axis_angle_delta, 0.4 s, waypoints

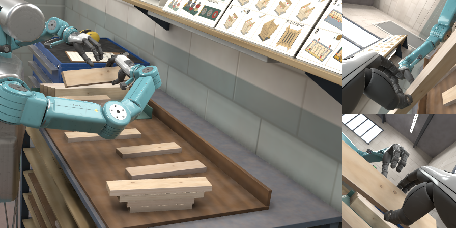R 524 166 213, -19 76 -62, -15 60 79, 51, tips 15 14 125, 20 80 125, 4 81 125. L 465 200 259, 47 -45 -76, -20 78 -59, 39, tips 15 -20 124, 21 -74 125, 4 -74 125. Base. Camera -123 -1660 696, 43 85 -31, 90 -42 10

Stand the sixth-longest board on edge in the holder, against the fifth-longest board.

right position: 0.0 0.0 0.0; rotation: 0.03 1.00 0.06 0.1; gripper: 3.7; thumb: 0.3 4.0 -1.2; index: -0.1 -2.7 -0.6; middle: 0.1 -1.5 -0.4
left position: 0.0 -0.5 0.3; rotation: -0.87 -0.44 -0.24 1.4; thumb: 0.0 0.0 0.0; index: 0.0 0.0 0.0; middle: 0.0 0.0 0.0
base: 0.0 0.0 0.0
